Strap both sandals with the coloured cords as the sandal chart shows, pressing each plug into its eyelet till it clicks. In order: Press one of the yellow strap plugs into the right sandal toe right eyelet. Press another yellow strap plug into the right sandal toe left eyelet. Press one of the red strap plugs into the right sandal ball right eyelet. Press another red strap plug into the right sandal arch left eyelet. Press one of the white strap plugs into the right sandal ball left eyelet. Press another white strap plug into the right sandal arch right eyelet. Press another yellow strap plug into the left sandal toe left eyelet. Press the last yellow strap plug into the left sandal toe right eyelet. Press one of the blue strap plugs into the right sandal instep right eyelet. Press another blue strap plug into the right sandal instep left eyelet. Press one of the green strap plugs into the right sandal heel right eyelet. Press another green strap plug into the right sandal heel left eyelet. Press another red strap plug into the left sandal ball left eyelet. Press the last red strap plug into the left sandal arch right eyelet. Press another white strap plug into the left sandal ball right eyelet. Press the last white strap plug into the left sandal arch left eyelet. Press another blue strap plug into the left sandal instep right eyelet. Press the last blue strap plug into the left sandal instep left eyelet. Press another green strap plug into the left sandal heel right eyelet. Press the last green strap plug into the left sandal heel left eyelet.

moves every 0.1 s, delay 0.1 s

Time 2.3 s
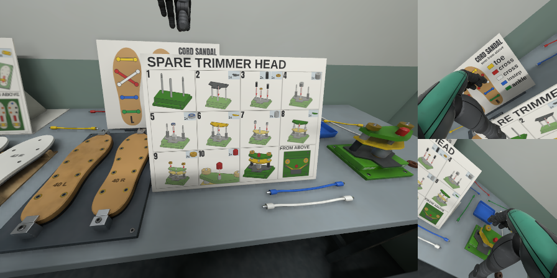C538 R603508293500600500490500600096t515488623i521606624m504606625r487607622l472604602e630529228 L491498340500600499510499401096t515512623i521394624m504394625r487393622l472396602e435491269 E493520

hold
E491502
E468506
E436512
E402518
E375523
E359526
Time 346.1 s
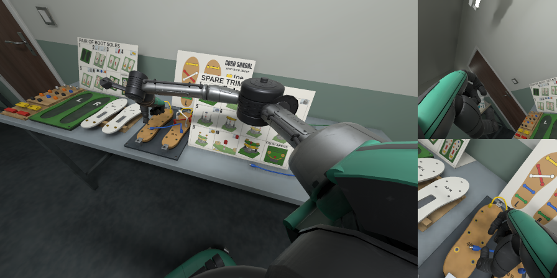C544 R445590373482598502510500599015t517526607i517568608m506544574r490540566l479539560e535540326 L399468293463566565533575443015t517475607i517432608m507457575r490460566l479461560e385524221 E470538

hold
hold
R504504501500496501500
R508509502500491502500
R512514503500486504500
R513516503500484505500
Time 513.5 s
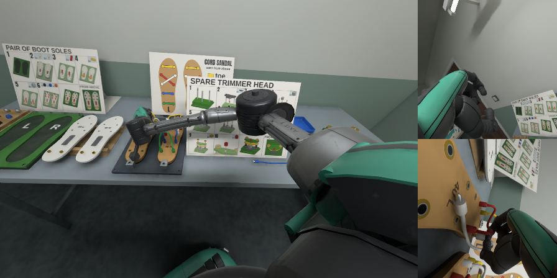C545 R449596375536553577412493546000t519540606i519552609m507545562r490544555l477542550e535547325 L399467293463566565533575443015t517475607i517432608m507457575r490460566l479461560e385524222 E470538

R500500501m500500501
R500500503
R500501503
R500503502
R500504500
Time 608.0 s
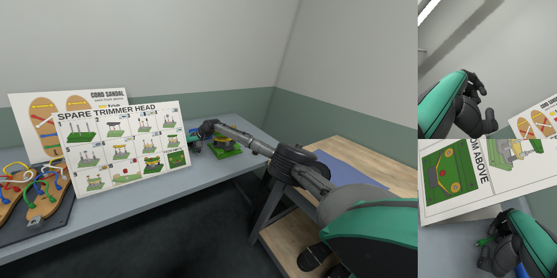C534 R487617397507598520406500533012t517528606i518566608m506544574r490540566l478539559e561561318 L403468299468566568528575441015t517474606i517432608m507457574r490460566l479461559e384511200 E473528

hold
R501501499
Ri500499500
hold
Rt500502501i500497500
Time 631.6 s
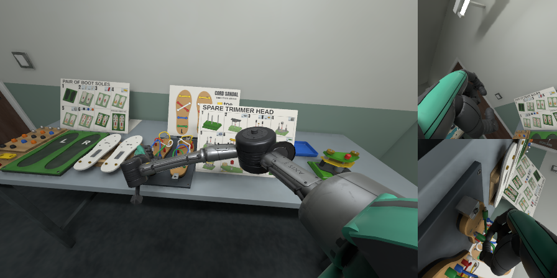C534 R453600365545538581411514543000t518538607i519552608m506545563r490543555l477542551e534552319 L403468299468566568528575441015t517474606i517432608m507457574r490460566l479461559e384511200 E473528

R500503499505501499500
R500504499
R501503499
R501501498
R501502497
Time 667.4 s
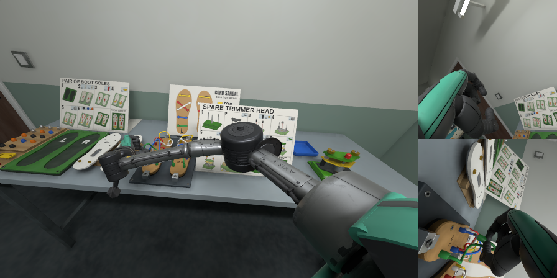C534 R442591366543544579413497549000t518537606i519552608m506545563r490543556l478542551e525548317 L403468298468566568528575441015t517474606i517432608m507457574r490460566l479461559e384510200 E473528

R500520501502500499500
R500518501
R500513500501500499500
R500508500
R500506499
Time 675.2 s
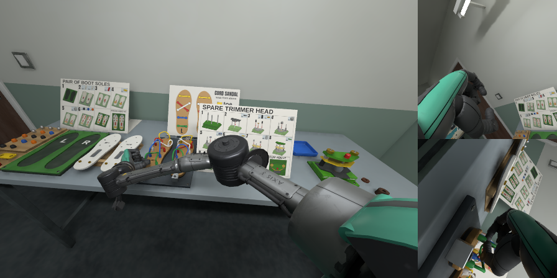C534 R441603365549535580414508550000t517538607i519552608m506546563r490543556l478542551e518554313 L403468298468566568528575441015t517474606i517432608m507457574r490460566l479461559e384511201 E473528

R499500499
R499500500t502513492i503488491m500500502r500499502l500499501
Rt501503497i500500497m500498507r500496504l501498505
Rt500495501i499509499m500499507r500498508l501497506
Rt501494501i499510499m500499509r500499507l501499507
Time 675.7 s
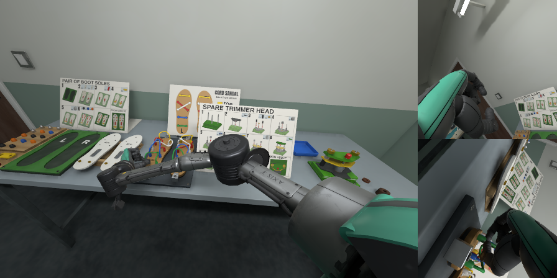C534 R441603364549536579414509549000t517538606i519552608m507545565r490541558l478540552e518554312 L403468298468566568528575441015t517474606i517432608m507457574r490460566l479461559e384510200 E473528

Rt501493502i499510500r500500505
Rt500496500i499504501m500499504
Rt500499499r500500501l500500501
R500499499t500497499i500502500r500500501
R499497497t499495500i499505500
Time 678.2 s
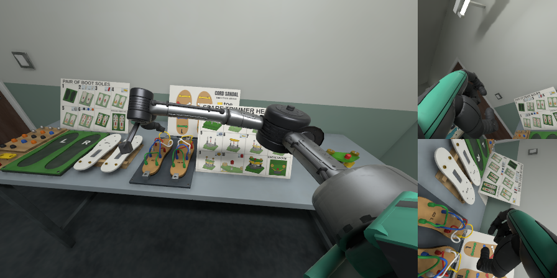C534 R456565366530571564410499543015t517526607i517568608m507543574r490540566l479539559e549537323 L403468299468566568528575441015t517474606i517432608m507457574r490460566l479461559e385511200 E473528

R524456491500504514500e530489499
R526452491500504515500e531488498
R527452491501504515500e531489496
R527452491500504515500e528491495
R526451491500504515500e526490494
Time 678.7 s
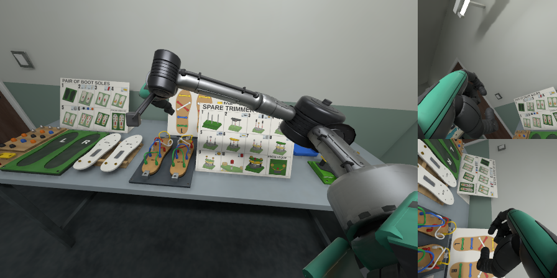C534 R468542362516576563416477549015t517526607i517568608m507543574r490540566l479539559e564532322 L403468298468566568528575441015t517474606i517432608m507457574r490460566l479461559e384510200 E473528

R526453491500504515500e524490493
R526452491501504515500
R527451491501504515500
R527453491500504515500
R526452491500504515500
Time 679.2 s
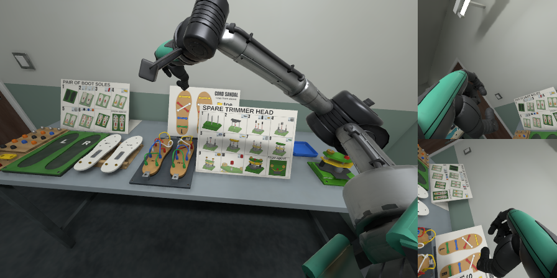C534 R481518357498577564429454553015t517526607i517568608m507543574r490540566l479539559e576528318 L403469299468566568528575441015t517474606i517432608m507457574r490460566l479461559e384511200 E473528

R526453491500504515500
R526453491500504515500
R526452491501505515500
R526452491501505515500e510487492
R526453491501504515500
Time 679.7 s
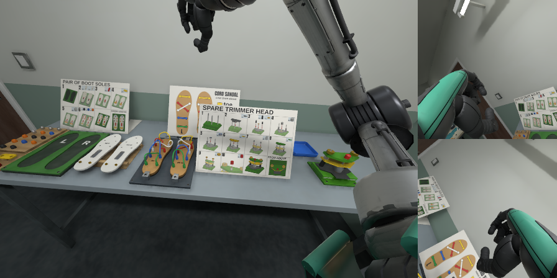C534 R495491352481573566450435558015t517526607i517568608m507543574r490540566l479539559e585523314 L403469299468566568528575441015t517474606i517432608m507457574r490460566l479461559e384511200 E473528

R525456491500503514500
R522460492500503512500
R518468494500503510500
R513477496501502508500
R507487498
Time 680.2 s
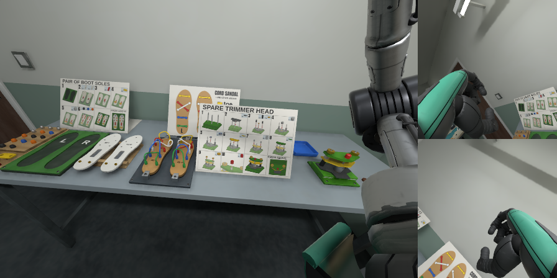C534 R505471348470568567468426560015t517526607i517568608m507543574r490540566l479539559e586518312 L403468299468566568528575441015t517474606i517432608m507457574r490460566l479461559e384511200 E473528

hold
hold
hold
hold
hold
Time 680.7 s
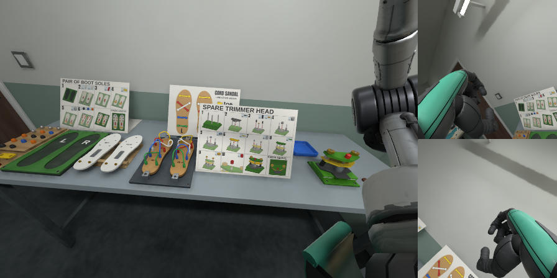C534 R507468347468566568471425559015t517526607i517568608m507543574r490540566l479539559e587518311 L403468299468566568528575441015t517474606i517432608m507457574r490460566l479461559e384511200 E473528

hold
hold
hold
hold
hold
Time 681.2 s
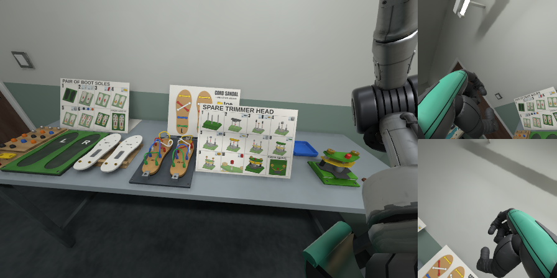C534 R507468347468566568471425559015t517526607i517568608m507543574r490540566l479539559e587518311 L403468299468566568528575441015t517474606i517432608m507457574r490460566l479461559e384511200 E473528

done
